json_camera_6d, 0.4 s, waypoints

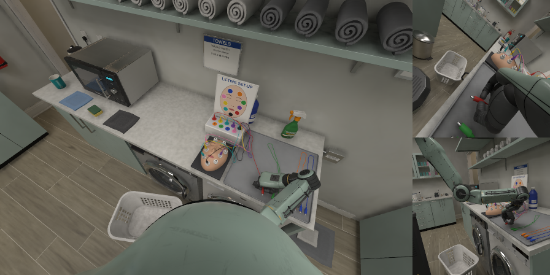R 301 278 906, -1 57 82, -91 -36 23, 0, tips 23 42 128, 25 68 130, 8 52 79, -13 50 70. Base. Camera 912, 0 -61 -80
{"arm": {"position": [0.301, 0.278, 0.906], "rotation": [-0.425, 0.738, -0.524, -0.905, -0.355, 0.234], "gripper": 0.000, "thumb": [0.023, 0.042, 0.128], "index": [0.025, 0.068, 0.130], "middle": [0.008, 0.052, 0.079], "ring": [-0.013, 0.050, 0.070]}, "base": [0.000, 0.000, 0.000]}

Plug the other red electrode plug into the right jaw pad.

{"arm": {"position": [0.301, 0.276, 0.903], "rotation": [-0.425, 0.737, -0.525, -0.905, -0.356, 0.233], "gripper": 0.000, "thumb": [0.023, 0.046, 0.127], "index": [0.026, 0.064, 0.129], "middle": [0.008, 0.053, 0.076], "ring": [-0.013, 0.051, 0.067]}, "base": [0.000, 0.000, 0.000]}
